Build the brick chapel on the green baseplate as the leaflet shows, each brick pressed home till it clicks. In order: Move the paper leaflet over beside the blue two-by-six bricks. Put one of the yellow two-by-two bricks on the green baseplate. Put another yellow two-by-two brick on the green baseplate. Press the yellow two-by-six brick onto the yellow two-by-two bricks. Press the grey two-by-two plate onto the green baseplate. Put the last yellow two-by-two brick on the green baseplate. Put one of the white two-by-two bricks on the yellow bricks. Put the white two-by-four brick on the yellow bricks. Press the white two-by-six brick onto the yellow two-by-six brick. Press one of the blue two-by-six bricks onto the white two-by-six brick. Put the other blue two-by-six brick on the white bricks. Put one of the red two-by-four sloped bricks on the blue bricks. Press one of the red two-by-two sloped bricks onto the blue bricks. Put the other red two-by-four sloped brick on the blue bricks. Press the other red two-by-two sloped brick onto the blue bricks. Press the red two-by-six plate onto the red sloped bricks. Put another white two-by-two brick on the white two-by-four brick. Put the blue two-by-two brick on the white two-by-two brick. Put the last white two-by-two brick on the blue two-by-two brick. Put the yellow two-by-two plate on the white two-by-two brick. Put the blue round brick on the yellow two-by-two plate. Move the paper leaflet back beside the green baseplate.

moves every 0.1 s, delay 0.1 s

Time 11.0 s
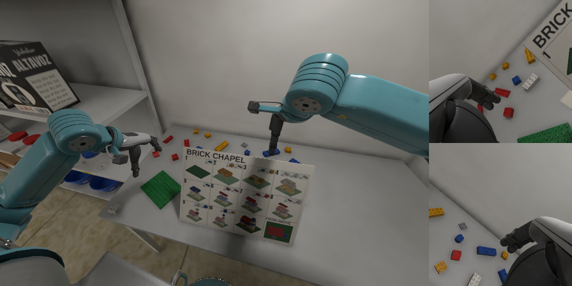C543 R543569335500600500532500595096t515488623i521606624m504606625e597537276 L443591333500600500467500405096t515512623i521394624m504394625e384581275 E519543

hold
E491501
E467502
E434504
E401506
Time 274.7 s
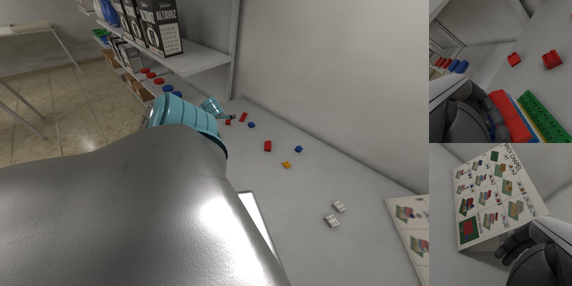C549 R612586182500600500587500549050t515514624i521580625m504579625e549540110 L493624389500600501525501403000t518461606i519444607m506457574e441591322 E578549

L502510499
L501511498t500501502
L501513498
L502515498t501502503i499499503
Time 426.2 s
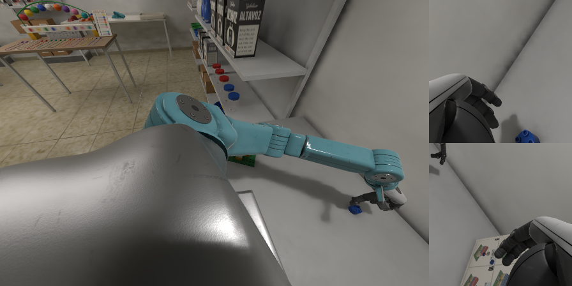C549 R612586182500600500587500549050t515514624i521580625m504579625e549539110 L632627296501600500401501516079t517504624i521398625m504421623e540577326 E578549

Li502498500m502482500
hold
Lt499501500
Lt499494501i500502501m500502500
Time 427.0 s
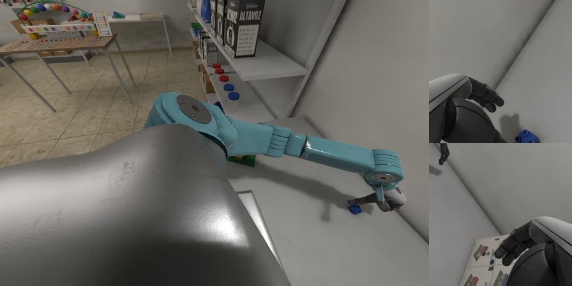C549 R612586182500600500587500549050t515514624i521580625m504579625e549539110 L632627296501600500401501516082t515501625i523406626m507403625e540577326 E578549

Li500511500m500512500
Lt500499498i500511500m500512500
Lt500493499i500504500m500505500
Lt500490500i500504500m500505500
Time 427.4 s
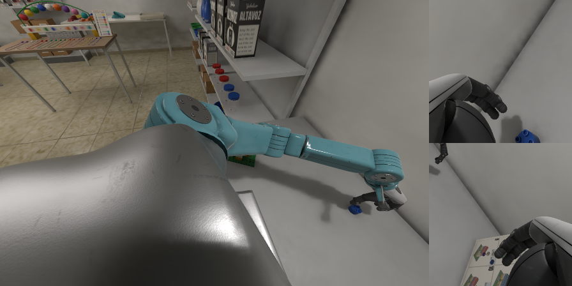C549 R612586182500600500587500549050t515514624i521580625m504579625e549539110 L632627296501600500401501516062t515495625i523419625m507417625e540577326 E578549

Lt500499500m500502500
Lt500491499i500508499m500508498
Lt500497500i500501500m500501500
Lt500492500i500503500m500504500
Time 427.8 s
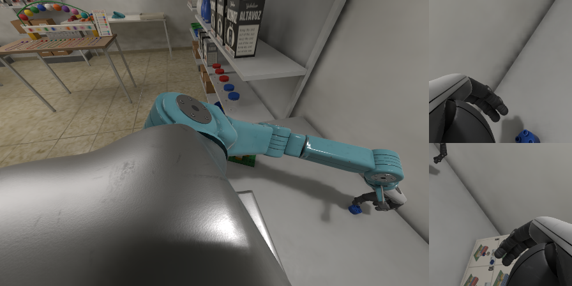C549 R612586182500600500587500549050t515514624i521580625m504579625e549539110 L632627296501600500401501516049t515487624i523424625m507423624e540577326 E578549

Lt500500501i500497500m500498501
L500501500t500501500
L500505500
L500511500
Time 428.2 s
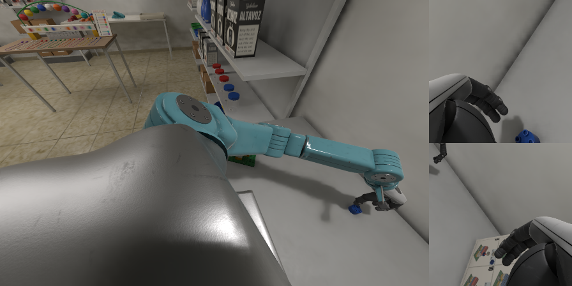C549 R612586182500600500587500549050t515514624i521580625m504579625e549539110 L632627296501600500401501516048t515485625i523422625m507422625e540577326 E578549

L499518500501501500500m500499500
L499522501
L500522500500500500500
L500518500
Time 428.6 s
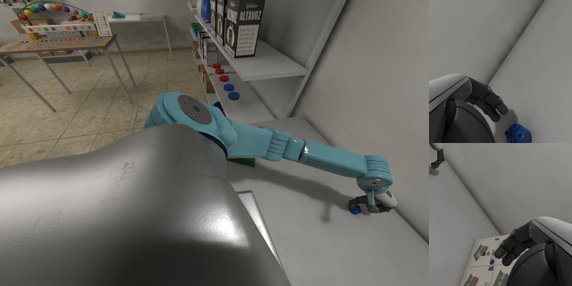C549 R612586182500600500587500549050t515514624i521580625m504579625e549539110 L632635296500600500401500516050t515486624i523421625m507421625e540579324 E578549

L500512500
L500506500500500500500
hold
hold
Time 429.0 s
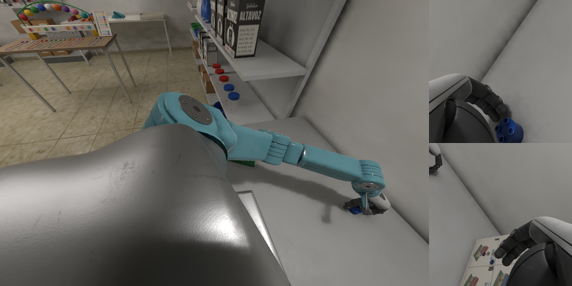C549 R612586182500600500587500549050t515514624i521580625m504579625e549539110 L632639296500600500401500516050t515486624i523421625m507421625e540581322 E578549

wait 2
L501500500e498508494
Le496514488
Le495515485
L500499500e496513484
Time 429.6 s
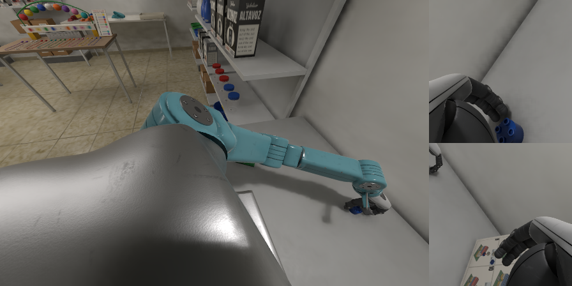C549 R612585182500600500587500549050t515514624i521580625m504579625e549539110 L632639296500600500401500516050t515486624i523421625m507421625e539583320 E578549

Le496512483
Le497511482
Le498510481
Le498507484
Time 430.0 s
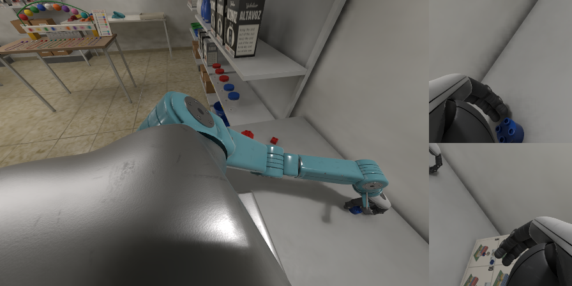C549 R612585182500600500587500549050t515514624i521580625m504579625e549539110 L632639296500600500401500516050t515486624i523421625m507421625e538588313 E578549

hold
hold
hold
hold
Lt500496500i500503500m500504500
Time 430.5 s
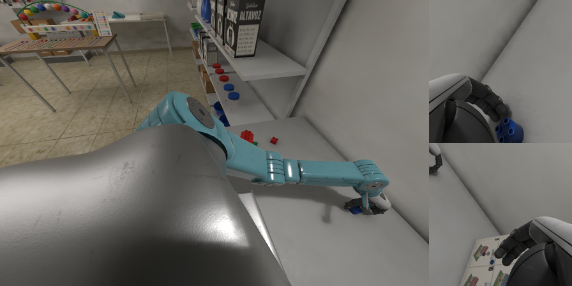C549 R612585182500600500587500549050t515514624i521580625m504579625e549539110 L632639296500600500401500516050t515486624i523421625m507421625e537590309 E578549

Lt500491500i500509500m500509500
Lt500488500i500512500m500512500
Lt500489500i500511500m500512500
Lt500496499i500501500m500502499
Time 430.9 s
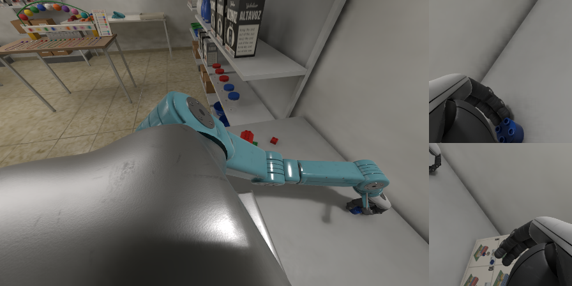C549 R612585182500600500587500549050t515514624i521580625m504579625e549539110 L632639296500600500401500516028t515475625i524432625m507432626e537590309 E578549

Lt501485495i499506498m499507497
Lt503472490i498512496m499512494
Lt503467487i498517495m499516493
L500499500t503470488
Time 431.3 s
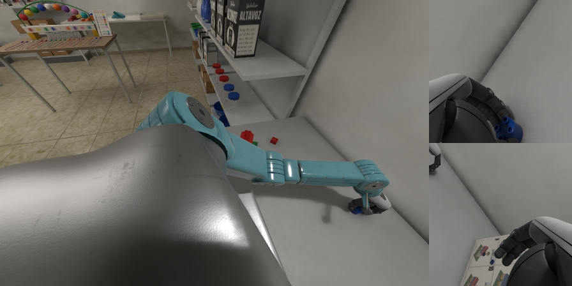C549 R612585182500600500587500549050t515514624i521580625m504579625e549539110 L632639296500600500401500516024t516472623i523432625m506433624e537590309 E578549

L500493500t503469488i498518495m500517494
L500484500
L499472501e501495513
L495463503t503470488i498516495m499515494e501491524
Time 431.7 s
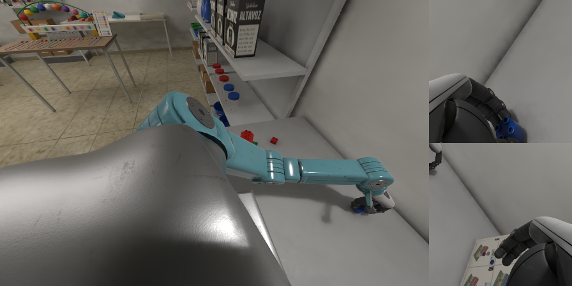C549 R612585182500600500587500549050t515514624i521580625m504579625e549539110 L632634296500600500401500516023t515472624i524433625m506434625e537590309 E578549

L488457507t502473489i498514495m499514494e496491529
L479456512500501500500t502475491i498513496m500513495
L468462518499502501500t502477492i498512496m500512495
L460471523499502501500t502478493
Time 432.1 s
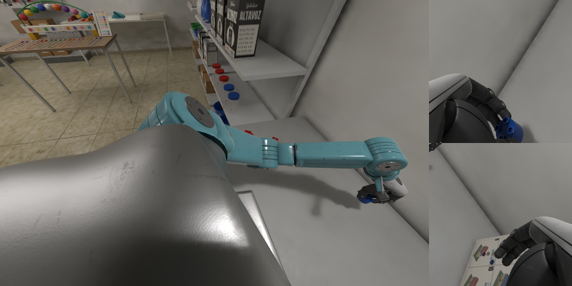C549 R612585182500600500587500549050t515514624i521580625m504579625e549539110 L625617300501600501401501517023t515472624i524433625m506434625e535587320 E578549

L456481527i498511497m500511496
L454489529500502501500m500511496
L452493530
L451495530500502501500
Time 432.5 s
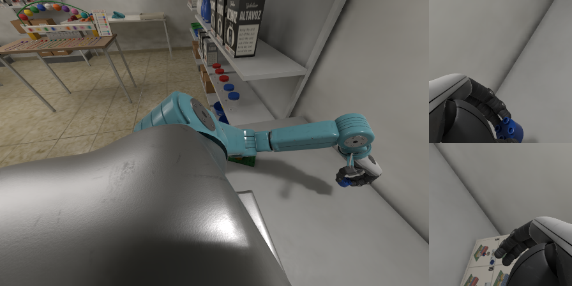C549 R612585182500600500587500549050t515514624i521580625m504579625e549539110 L607609311501600501402501519024t515472624i523433625m506434625e522590333 E578549

L452496529499502501500t502476492i499512496m499512495
L452497529499502501500
L452497530500502501500
L451496530500502501500t502474491i498513496m500512495
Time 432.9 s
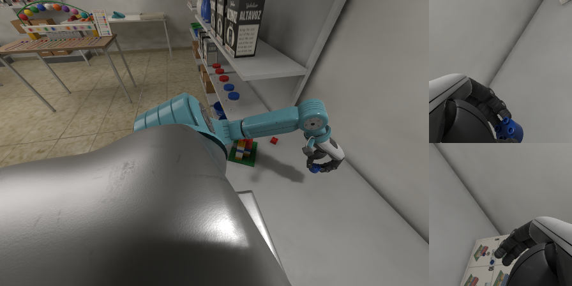C549 R612585182500600500587500549050t515514624i521580625m504579625e549539109 L586607323501600500402501522023t515472624i524434625m506434625e503590345 E578549

L451496530500502501500
L452496530500502501500e446487510
L452496530500502501500e448490502
L452496530499502501500e451494495
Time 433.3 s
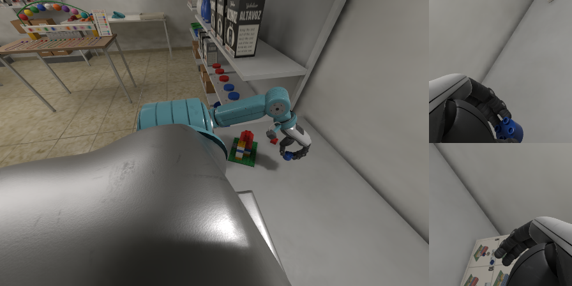C549 R612585182500600500587500549050t515514624i521580625m504579625e549539109 L566605336501600500403500525023t515472624i524434625m506434625e480584352 E578549

L452497530500502501500e455498489
L451497530e459502484
L451499530500502501500
L453502529
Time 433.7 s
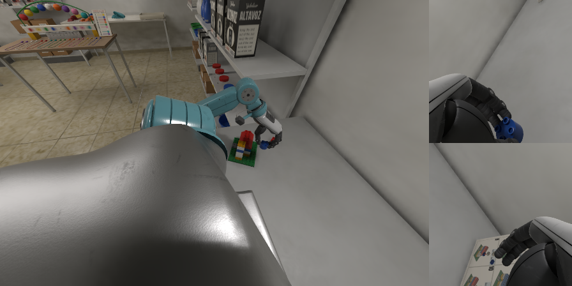C549 R612585182500600500587500549050t515514624i521580625m504579625e549539110 L545604348501600500404500527023t515472624i524434625m506434625e460583347 E578549

L460507525500501501500
L469510520
L481512512
L491511506500501500500
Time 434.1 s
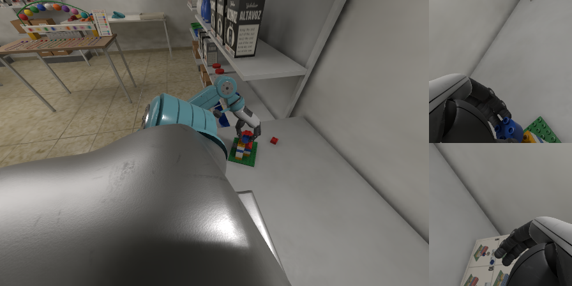C549 R612585182500600500587500549050t515514624i521580625m504579625e549539110 L530606357500600500404500529023t515472624i524434625m506434625e450585339 E578549

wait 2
L500500500
hold
L500501500
L500502500499501501500
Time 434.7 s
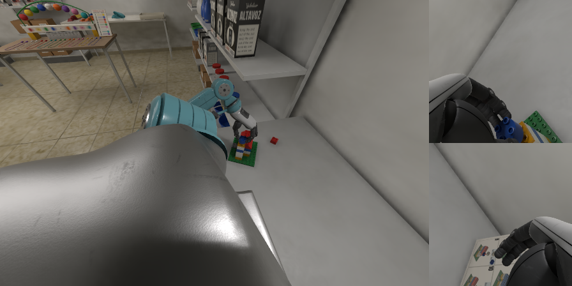C549 R612585182500600500587500549050t515514624i521580625m504579625e549539110 L529609358500600500405500530023t515472624i524434625m506434625e448585338 E578549

L500503499498502500500
L500504500498502500500
L500504500
L500502500
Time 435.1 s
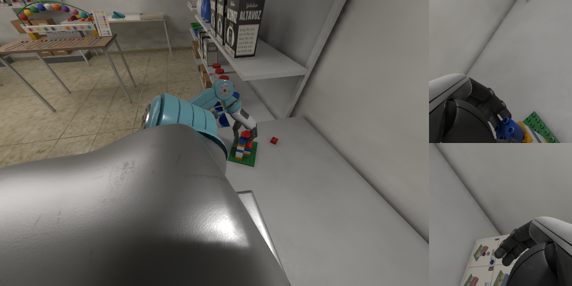C549 R612585182500600500587500549050t515514624i521580625m504579625e549539110 L529610358500600498405501532023t515472624i524434625m506434625e448585338 E578549

L500502499
hold
L499501499
L500500500
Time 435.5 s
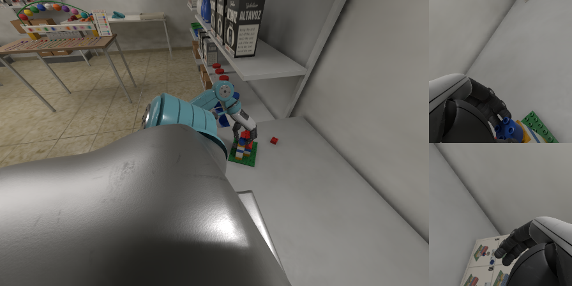C549 R612585182500600500587500549050t515514624i521580625m504579625e549539110 L529611357500600498405501532023t515472624i524434625m506434625e448586338 E578549

L501500500
L501501501
hold
L500501501
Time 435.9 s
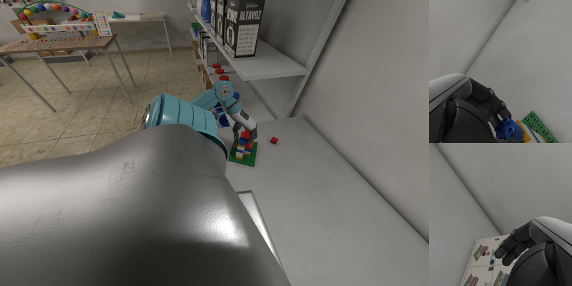C549 R612585182500600500587500549050t515514624i521580625m504579625e549539110 L529611357500600498405501532023t515472624i524434625m506434625e448586338 E578549

L499501501
hold
L499501500
hold
L500501500t501474491i497514496
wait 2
L500503500t502471489i498516495m500514495
L500505500t503469488i498517494m500515494
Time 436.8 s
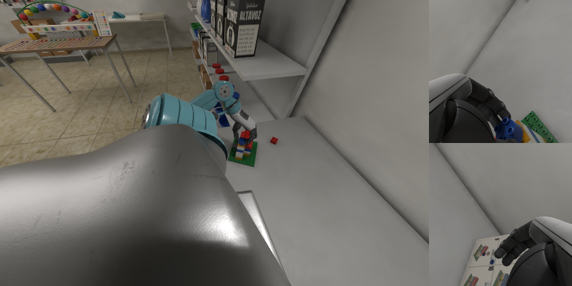C549 R612585182500600500587500549050t515514624i521580625m504579625e549539110 L529611358500600498405501532023t515472624i523434625m506434625e448586338 E578549

L500506500t503468487
L499508501
L499508501
L499508501
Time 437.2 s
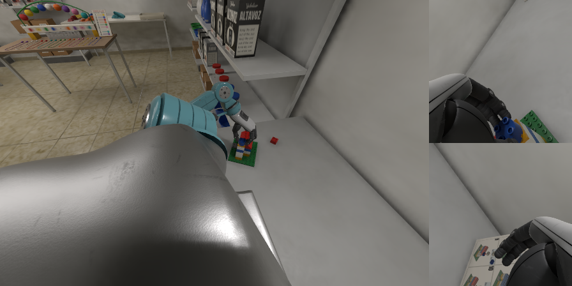C549 R612585182500600500587500549050t515514624i521580625m504579625e549539110 L529612358500600498405501532023t515472624i523434625m506434625e448586337 E578549

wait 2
L500507500
L500505500
L500503500
L500502500
hold
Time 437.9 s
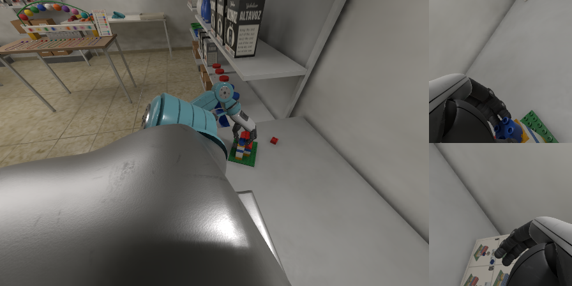C549 R612585182500600500587500549050t515514624i521580625m504579625e549539110 L529612358500600498405501532023t515472624i523434625m506434625e448586337 E578549

L500502500
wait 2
R500492500 L500501500t501483495i499509497m500508497
R500483498500502500500 Lt500499500i500501500m500501500
R500473493499505502500 Lt500501500i500499500m500499500
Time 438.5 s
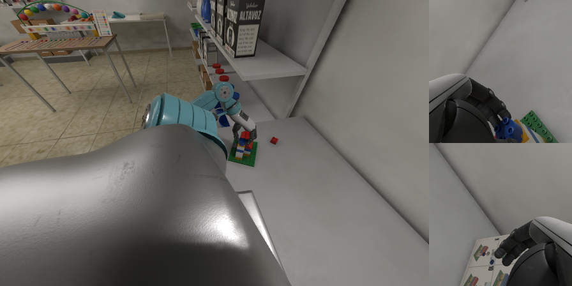C549 R612584182500600500587500549050t515514624i521580625m504579625e549539110 L529612358500600498405501532023t515472624i523434625m506434625e448586337 E578549

R500467488498509503500 Lt500501500i500498500m500499500
R500468483498513504500 Lt500501500i500498500m500498500
R500474478498516505500 L500500500t500502500i500498500m500497500
R500480476499517506500 L500495500t500510500i500491500m500491500
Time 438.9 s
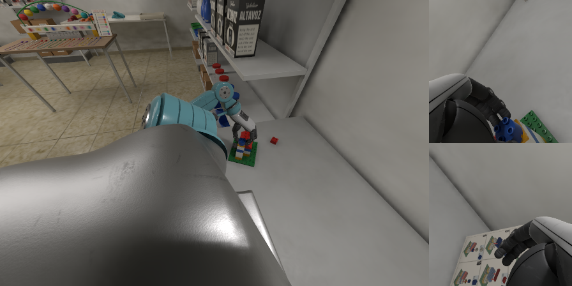C549 R612572177496600498593504537050t515514624i521580625m504579625e549536110 L529612357500600498405501532028t515475624i524431625m506432625e448586337 E578549

R500484476499518506500 L501488500m501491500
R501487476498518506500 L504479497500497500500t501506500i500495500m501495500
R503488476498517505500 L508474492501493500500
R505490476499517505500 L513478485501488500500
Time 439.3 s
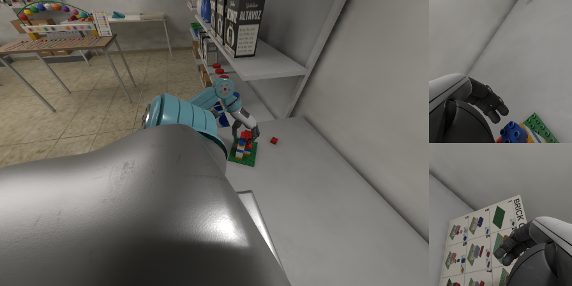C549 R611564166487599499598513512050t515514624i521580625m504579625e549534109 L529607357500600498405501531045t515483624i524423625m506423625e449585339 E578549

R506492475500517506500 L518487480501484500500
R508494476500517506500 L521495477501482500500
R510495476500518506500 L521500477501482500500
R512497476501518506500 L519505480501484500500
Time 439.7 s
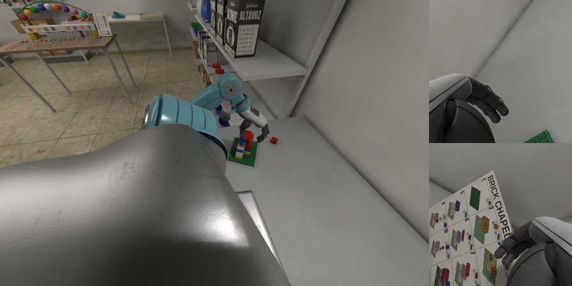C549 R614560156479598503597521487050t515514624i521580625m504579625e550533110 L536601349500600500400500510045t515483624i524424625m507423625e451585341 E578549

R513498476501517505500 L516509483500486500500
R515500476501517505500 L511512488500491499500
R516500476502517505500 L506513494500495499500
R516500476502517505500 L502509498500498500500
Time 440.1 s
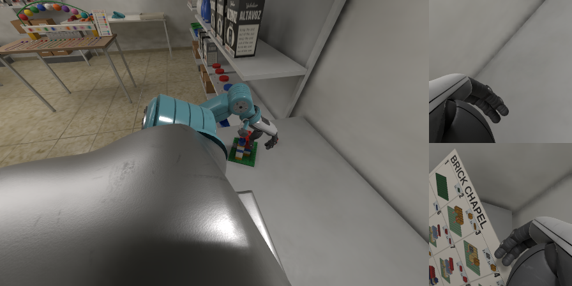C549 R620559145472595513587531461050t515514624i521580625m504579625e554532113 L543605342500600501401500489045t515483624i524424625m507423625e455588340 E578549

R515500476502518504500
R515501476503518504500
R515501475503517504500
R515501475503517504500
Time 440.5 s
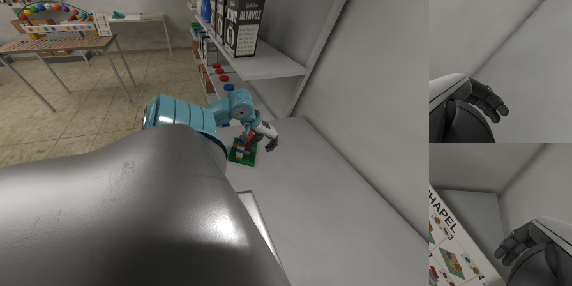C549 R626559136470593523573538443050t515514624i521580625m504579625e558532116 L544606342500600500401500488045t515483624i524424625m507423625e455588340 E578549

R515502476503517503500
R515506476504517503500
R514511476504517503500
R512519480503515502500
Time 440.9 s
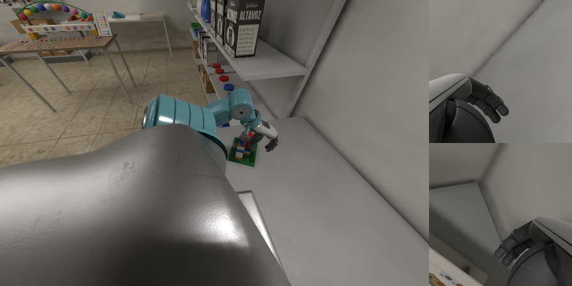C549 R632560126472589536555545430050t515514624i521580625m504579625e563530120 L544606342500600500401500488045t515483624i524424625m507423625e455588340 E578549

R510526484502511502500
R506525490501506501500
R503518496500503500500
R500509499
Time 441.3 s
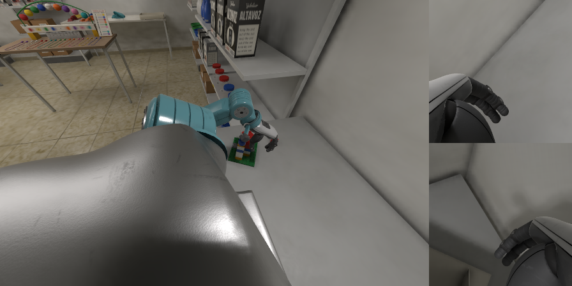C549 R636570120476587544541550424050t515514624i521580625m504579625e567532124 L544606342500600500401500488045t515483624i524424625m507423625e454588340 E578549

hold
hold
hold
B498499505
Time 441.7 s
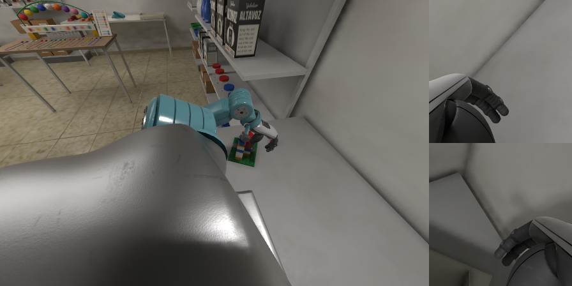C549 R636572120477587544540549423050t515514624i521580625m504579625e566533123 L544606342500600500401500488045t515483624i524424625m507423625e455588340 E578549

B491495518
B483489536
B477483551
R499500499 B474480557
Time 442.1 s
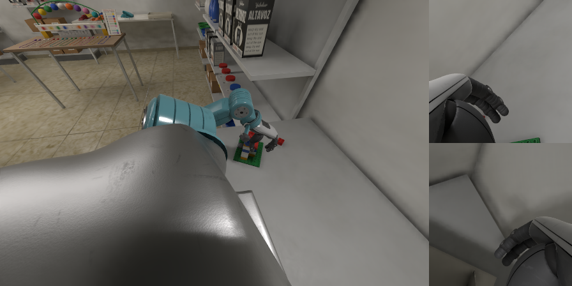C549 R636572120477587544540549423050t515514624i521580625m504579625e566533123 L543606342499600500401499488045t515483624i524424625m507423625e454588339 E578549

L500500499 B475481555
B479485546
B487491531
hold
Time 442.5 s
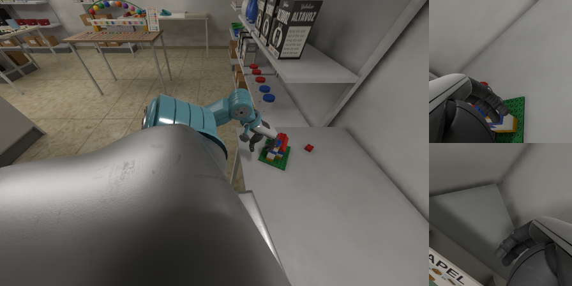C549 R636572120477587544540549423050t515514624i521580625m504579625e567533124 L544606342500600500401500488045t515483624i524424625m507423625e454588339 E578549

hold
hold
hold
hold
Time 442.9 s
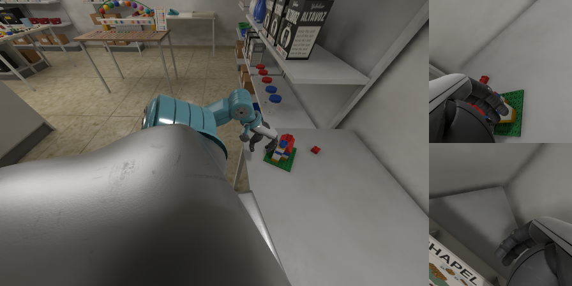C549 R636572120477587544540549423050t515514624i521580625m504579625e566533123 L543606342500600500401500488045t515483624i524424625m507423625e454588339 E578549

hold
hold
E494500
E478500
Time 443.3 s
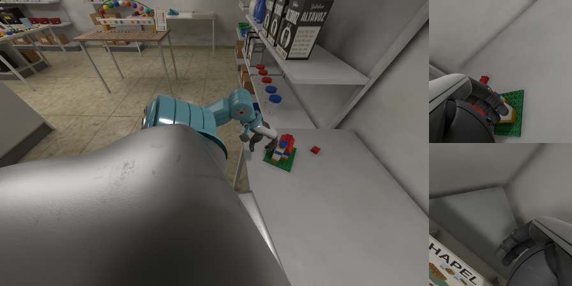C549 R637572120477587544540549423050t515514624i521580625m504579625e566533123 L543606342500600500401500488045t515483624i524424625m507423625e454588340 E578549

E454500
E427500
E401500
E378500
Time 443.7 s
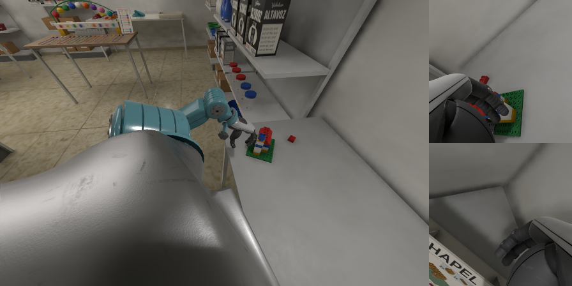C549 R658572152468587538556549433050t515514624i521580625m504579625e588533140 L519606349499600500406500467045t515483624i524424625m507423625e433588328 E566549

E358500
E343500
E332500
E327500
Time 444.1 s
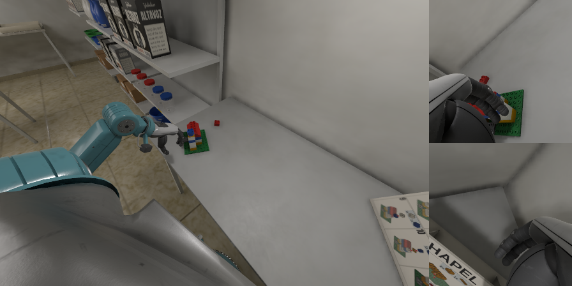C549 R676572260452587512584549478050t515514624i521580625m504579625e626533210 L449606339499600500443500418045t515483624i524424625m507423625e391588271 E530549

E328500
E335500
E346500
E362500
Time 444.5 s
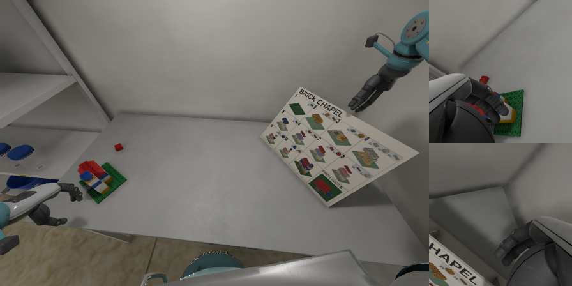C549 R611572373457587476576549542050t515514624i521580625m504579625e609533303 L391606276500600500514500401045t515483624i524424625m507423625e395588187 E487549

E383500
E408500
E436500
E464500
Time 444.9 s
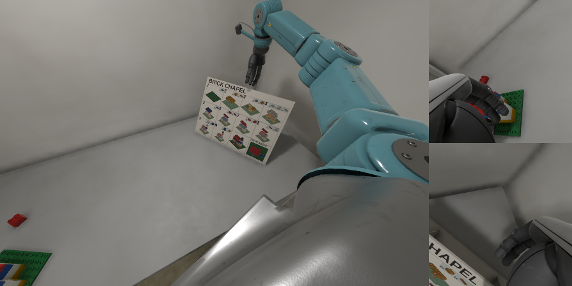C549 R531572410474587458547549573050t515514624i521580625m504579625e562533347 L384606219500600499560500420045t515483624i524424625m507423625e430588143 E458549

hold
hold
hold
hold
hold
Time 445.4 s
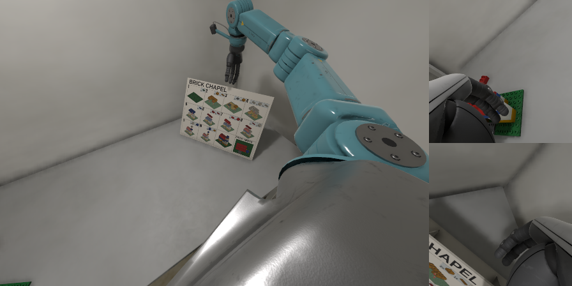C549 R515572412478587456540549577050t515514624i521580625m504579625e552533352 L386606209500600499566500425045t515483624i524424625m507423625e438588137 E453549

hold
R495509498500498500500
R490519495500496501500
R489525490500496501500
R492526487
